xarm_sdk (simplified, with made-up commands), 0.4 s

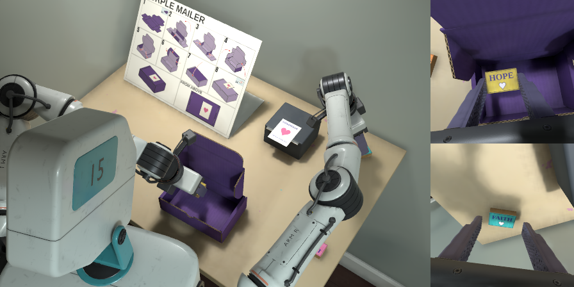R 678 -418 61, 24 -35 -91, 82 57 0, 72. L 399 -36 71, 41 -11 -91, -26 -96 0, 55. Base. Camera -219 -304 1087, 59 19 -78, 29 -96 -1
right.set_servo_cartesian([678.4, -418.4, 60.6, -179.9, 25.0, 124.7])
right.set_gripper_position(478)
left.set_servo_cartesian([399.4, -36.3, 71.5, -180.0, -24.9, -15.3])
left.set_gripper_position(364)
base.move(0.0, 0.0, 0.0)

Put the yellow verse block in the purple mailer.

right.set_servo_cartesian([689.8, -433.5, 23.4, -179.9, 25.0, 124.8])
left.set_servo_cartesian([411.7, -40.6, 26.8, -180.2, -25.0, -15.1])
left.set_gripper_position(297)
base.move(-0.1, 0.0, 0.0)
